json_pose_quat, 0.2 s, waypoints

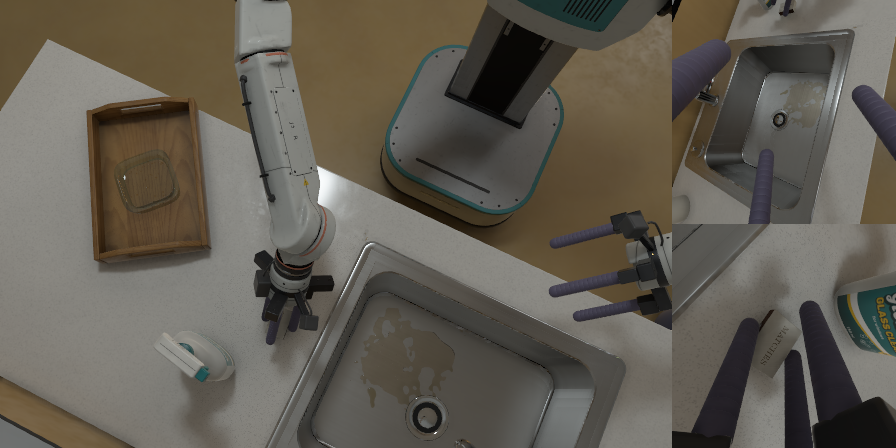R 848 -203 48, 61 5 -79, 79 7 61, 43. L 609 173 266, 50 -67 -55, -86 -42 -28, 116. Camera 869 -84 1158, -21 -9 -97, -44 90 1
{"right": {"position": [0.848, -0.203, 0.048], "rotation": [0.219, 0.639, 0.698, 0.239], "gripper": 0.043}, "left": {"position": [0.609, 0.173, 0.266], "rotation": [0.136, 0.710, -0.522, 0.453], "gripper": 0.116}}

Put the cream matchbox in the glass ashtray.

{"right": {"position": [0.847, -0.206, 0.070], "gripper": 0.042}, "left": {"rotation": [0.135, 0.709, -0.522, 0.454]}}
